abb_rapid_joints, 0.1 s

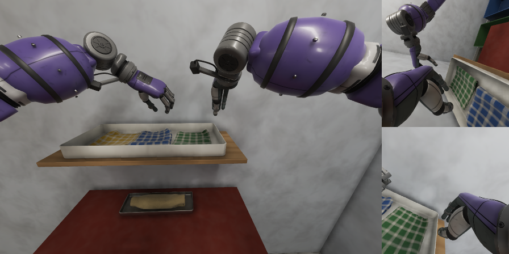R joints 131 30 -91 91 67 -82 70, 570 -90 525, 29 0 -96, 94 -16 29, 23, tips 15 28 125, 21 65 126, 4 66 126, -12 66 122. L joints 123 38 -81 71 -59 70 103, 569 108 526, 60 -12 -79, 20 98 0, 30, tips 15 -24 124, 21 -69 125, 4 -70 125, -12 -70 122. Torso joints 524. Base. Head 0 20. Camera 115 0 621, 94 0 -34, 0 -100 0
T_ROB_R: MoveAbsJ [131.3,30.3,-91.0,90.5,66.7,-82.5,70.4], vmax, fine, tool0;
T_ROB_R: g_MoveTo 22.6;
T_ROB_R: Set_thumb [15.3,27.9,124.9];
T_ROB_R: Set_index [20.9,65.4,125.5];
T_ROB_R: Set_middle [3.7,65.6,125.6];
T_ROB_R: Set_ring [-12.4,65.6,121.5];
T_ROB_L: MoveAbsJ [122.5,37.8,-81.2,70.6,-58.9,69.8,103.1], vmax, fine, tool0;
T_ROB_L: g_MoveTo 30.2;
T_ROB_L: Set_thumb [15.0,-24.3,124.1];
T_ROB_L: Set_index [20.9,-69.3,125.4];
T_ROB_L: Set_middle [4.0,-69.8,125.2];
T_ROB_L: Set_ring [-12.3,-70.1,121.8];
Set_torso [524.1];
Set_base [0.0,0.0,0.0];
Set_head [-0.1,20.0];

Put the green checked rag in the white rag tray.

T_ROB_R: MoveAbsJ [131.4,30.5,-90.9,91.2,66.8,-82.7,70.6], vmax, fine, tool0;
T_ROB_R: g_MoveTo 22.5;
T_ROB_R: Set_thumb [15.3,28.0,124.9];
T_ROB_R: Set_index [20.9,66.4,125.5];
T_ROB_R: Set_middle [3.7,66.6,125.7];
T_ROB_R: Set_ring [-12.4,66.6,121.5];
T_ROB_L: MoveAbsJ [122.6,38.2,-81.2,71.4,-58.9,69.7,103.4], vmax, fine, tool0;
T_ROB_L: g_MoveTo 30.8;
T_ROB_L: Set_thumb [15.0,-22.9,124.1];
T_ROB_L: Set_index [20.9,-70.7,125.4];
T_ROB_L: Set_middle [3.9,-71.2,125.2];
T_ROB_L: Set_ring [-12.3,-71.6,121.8];
Set_base [-0.2,0.0,0.0];
Set_head [-0.1,20.1];
